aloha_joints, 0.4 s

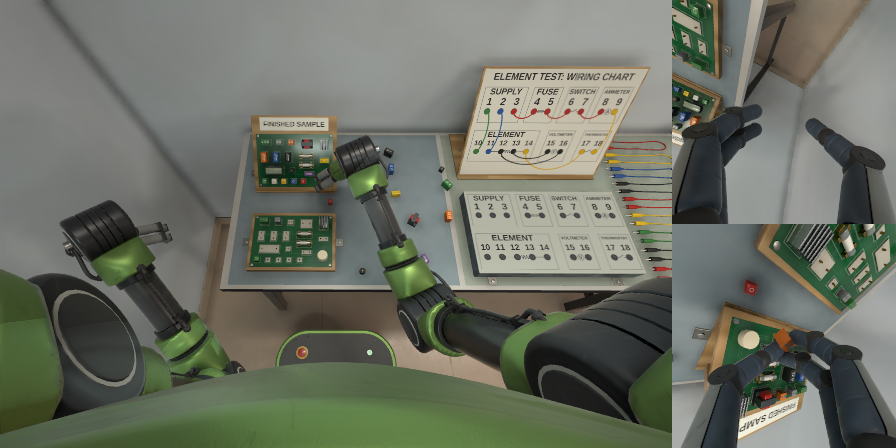R joints -23 11 98 -11 -80 -97, 563 37 63, 13 57 -81, -66 66 36, 0, tips 0 -8 144, 12 14 147, -12 0 143. L joints 34 -13 141 -25 -100 -105, 355 419 144, 42 -3 -91, -33 93 -18, 48, tips 0 33 145, 12 -32 147, -12 -32 147. Torso joints 613. Base. Head 0 65. Camera 93 1 796, 42 0 -91, 0 -100 0
[0.596, -0.230, 2.458, -0.436, -1.739, -1.833, 0.38, 0.000, 0.033, 0.145, 0.012, -0.032, 0.147, -0.012, -0.032, 0.147, -0.409, 0.189, 1.716, -0.198, -1.389, -1.694, 0.00, 0.000, -0.008, 0.144, 0.012, 0.014, 0.147, -0.012, 0.000, 0.143, 0.613, 0.000, 0.000, 0.000, -0.002, 1.135]

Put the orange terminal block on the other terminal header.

[0.596, -0.229, 2.457, -0.436, -1.739, -1.833, 0.38, 0.000, 0.033, 0.145, 0.012, -0.032, 0.147, -0.012, -0.032, 0.147, -0.563, 0.152, 1.650, -0.090, -1.245, -1.879, 0.00, 0.000, 0.005, 0.137, 0.012, -0.006, 0.138, -0.012, -0.004, 0.142, 0.613, 0.000, 0.000, 0.000, -0.001, 1.135]
